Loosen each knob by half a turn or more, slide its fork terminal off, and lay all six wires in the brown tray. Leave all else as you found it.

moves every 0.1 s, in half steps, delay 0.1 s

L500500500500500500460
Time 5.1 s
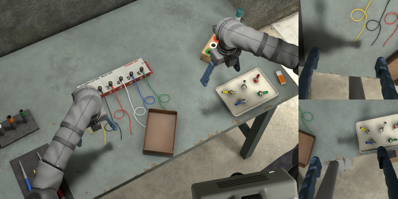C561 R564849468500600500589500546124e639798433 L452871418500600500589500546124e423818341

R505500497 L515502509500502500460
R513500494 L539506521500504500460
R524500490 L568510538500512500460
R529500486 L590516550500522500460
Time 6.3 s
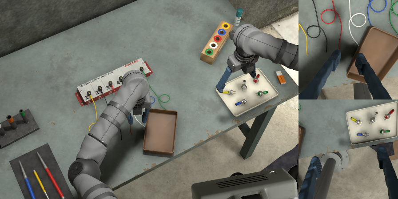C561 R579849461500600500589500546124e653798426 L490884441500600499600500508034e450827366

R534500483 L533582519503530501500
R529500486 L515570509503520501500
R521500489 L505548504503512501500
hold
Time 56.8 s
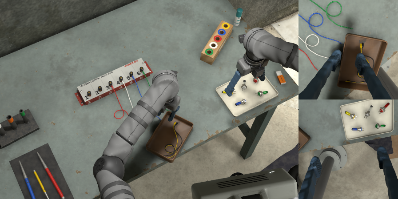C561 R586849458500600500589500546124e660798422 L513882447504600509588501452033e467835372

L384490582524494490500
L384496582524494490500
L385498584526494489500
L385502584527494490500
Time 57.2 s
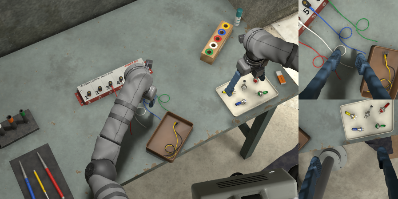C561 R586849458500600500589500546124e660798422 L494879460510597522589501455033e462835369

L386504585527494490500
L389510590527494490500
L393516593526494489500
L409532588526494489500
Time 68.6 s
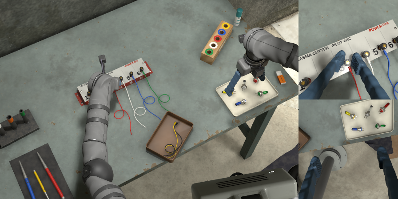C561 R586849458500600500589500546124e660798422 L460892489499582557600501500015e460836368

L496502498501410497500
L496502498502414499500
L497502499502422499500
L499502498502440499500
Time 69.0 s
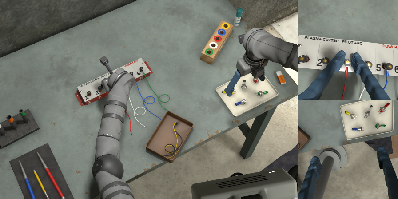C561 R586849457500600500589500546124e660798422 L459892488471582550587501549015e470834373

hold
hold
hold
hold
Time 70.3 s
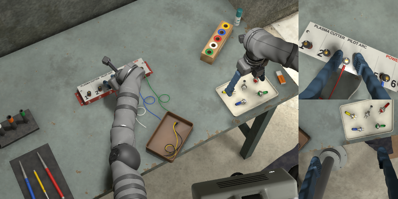C561 R586849458500600500589500546124e660798422 L459892488463583541574500567025e480829378

L514520470479540485500
L511524476476526484500
L509522485481512488500
hold
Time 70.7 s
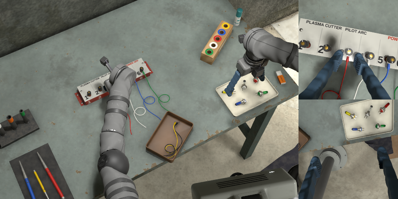C561 R586849458500600500589500546124e660798422 L462894483478590537587500549025e473831375

hold
hold
L499502498499500498500
hold
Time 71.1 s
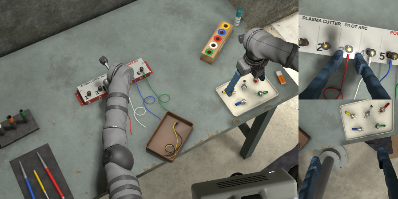C561 R586849458500600500589500546124e660798422 L462896482482592533588500548025e476828377

hold
L499502498500500500475
hold
L500502500
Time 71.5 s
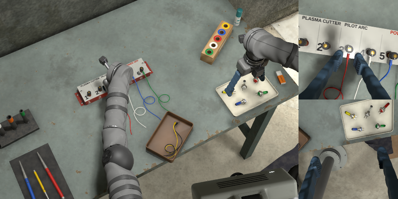C561 R586849458500600500589500546124e660798422 L463896482482593533588500547025e476828377

hold
hold
hold
hold
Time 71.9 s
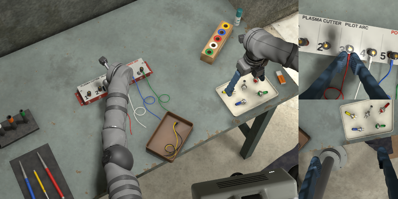C561 R586849458500600500589500546124e660798422 L462896482482593533588500547005e476828377

L504500495
L507500489
L512500478500500500500
L517498471
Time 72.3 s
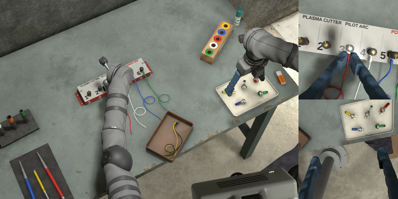C561 R586849458500600500589500546124e660798422 L463896481482593533588500548004e474829376

L517492466
L517482466
L514462473496506500500
L511438479491514501500
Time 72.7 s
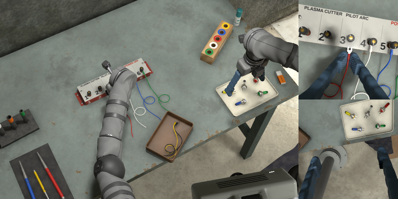C561 R586849458500600500589500546124e660798422 L466895476482592533588500548004e468836371

L508410483486524504500
L508388483483532503500
L512374481483536503500
L516368476482536502500e492432521
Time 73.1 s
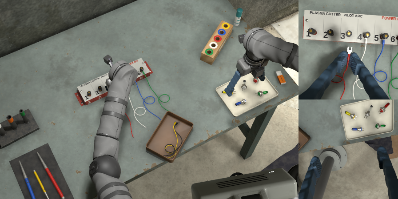C561 R586849458500600500589500546124e660798422 L467882473484594530593504537004e465833371

L522368472480536503500e497430521
L528368466480538503500e501428521
L542376457482538502500e503438517
L551384449484538501500e500444512
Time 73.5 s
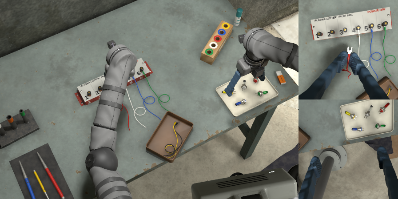C561 R586849458500600500589500546124e660798422 L471860468489596524598508516004e464823374

L565400438484538501500e487444506
L579416430484540501500e471430499
L589436421483540499500e460416492
L597452414482538497500e460416489
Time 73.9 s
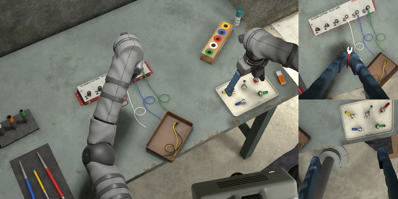C561 R586849458500600500589500546124e660798422 L481842459492598519599509494004e461814375

L602470410482538494500
L605482408482538494500
L606494410482538494500e493456497
L602502415484538493500
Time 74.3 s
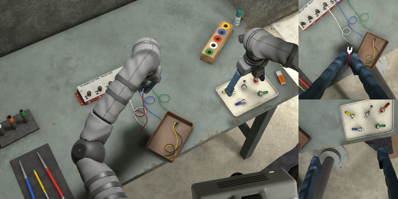C561 R586849458500600500589500546124e660798422 L497836445496599512595507471004e456803374

L590510425487534494500
L575514439489528493500
L548512460492518495500
hold
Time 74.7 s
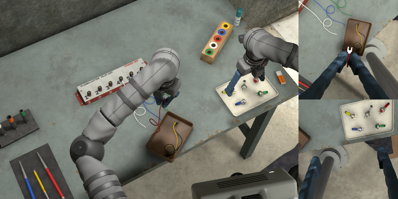C561 R586849458500600500589500546124e660798422 L513837432500600505588502452004e456799374

hold
hold
hold
hold
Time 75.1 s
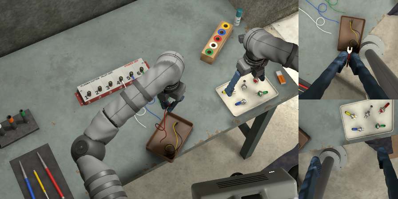C561 R586849458500600500589500546124e660798422 L516838430502600503586500449004e456799374

hold
L502528499
L503560501e503554501
L504594502e506584499
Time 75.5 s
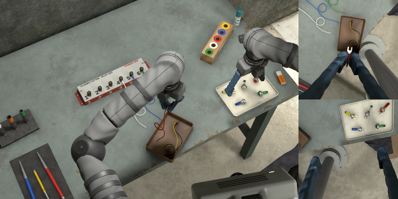C561 R586849458500600500589500546124e660798422 L516838430502600503586500449004e456800374

L507610507e514600496
L516620514e524604497
L522622520e537602496
L526620531501498502500e550598497
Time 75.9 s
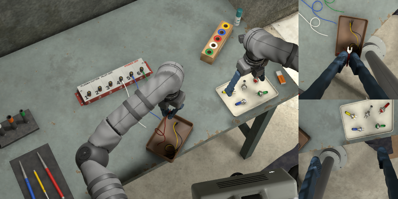C561 R586849458500600500589500546124e660798422 L517855431502600503586500449004e458815374

L528618537e559594496
L523618537
L517620534
L509618525
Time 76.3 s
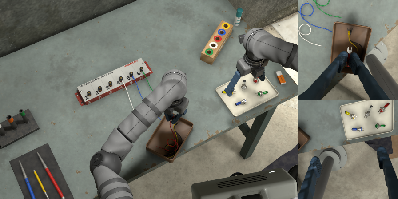C561 R586849458500600500589500546124e660798422 L521875436502600502586500449004e468831374

L502612518
L495594510
L494572506502498499500
L495542503
